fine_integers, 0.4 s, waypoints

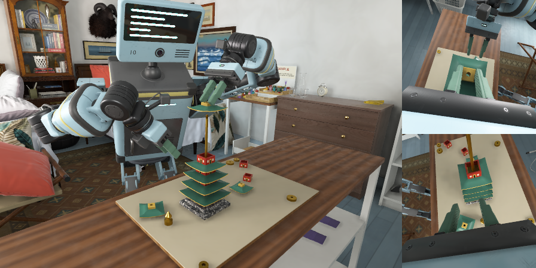R 569 -46 223, -24 62 -75, 93 36 0, 42. L 552 74 361, 24 -63 -74, -94 -35 0, 26. Base. Camera 1223 -213 477, -89 35 -29, 37 93 2
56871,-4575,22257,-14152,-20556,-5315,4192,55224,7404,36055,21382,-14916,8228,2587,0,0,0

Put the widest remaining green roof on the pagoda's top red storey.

56939,-4568,22216,-14158,-20556,-5307,4192,55071,7365,35139,21385,-14851,8151,1909,-10,-14,1
